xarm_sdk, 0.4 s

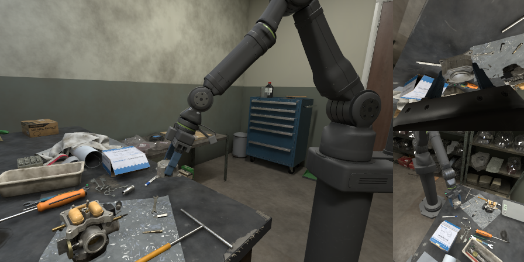R 633 106 79, 42 10 -90, -25 97 -1, 65. Camera 551 686 313, -1 -98 -21, -100 0 2
arm.set_servo_cartesian([633.4, 106.5, 78.8, -179.5, 25.6, -165.3])
arm.set_gripper_position(500)

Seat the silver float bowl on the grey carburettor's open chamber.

arm.set_servo_cartesian([667.7, 176.8, 120.6, -179.5, 26.4, -156.5])
arm.set_gripper_position(424)
